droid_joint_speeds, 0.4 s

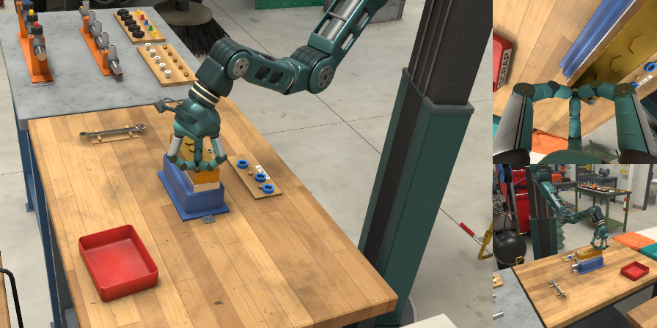R joints -37 36 80 -6 -79 -169, 518 316 121, -5 0 -100, -90 -43 4, 10, tips 0 -14 136, 12 7 137, -10 6 136. Torso joints 771. Base. Camera 582 1321 807, -14 -82 -55, -99 10 9

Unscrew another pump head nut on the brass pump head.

[-0.16, 0.08, -0.16, -0.83, -0.27, 1.30, 0.90, 0.000, -0.003, 0.000, 0.003, 0.003, 0.000, -0.004, 0.001, -0.002, 0.000, 0.000, 0.000, 0.000]
